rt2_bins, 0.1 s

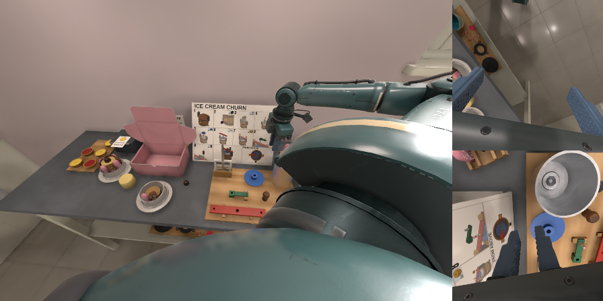R 280 -497 172, 0 0 -100, -82 58 0, 20. L 300 230 386, 0 0 -100, 0 100 0, 110. Base. Head -43 45. Camera 89 -56 580, 52 -49 -70, -69 -73 0

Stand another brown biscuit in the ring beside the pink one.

0 124 109 128 128 128 131 208 128 128 128 128 128 128 0 128 128 128 128 128
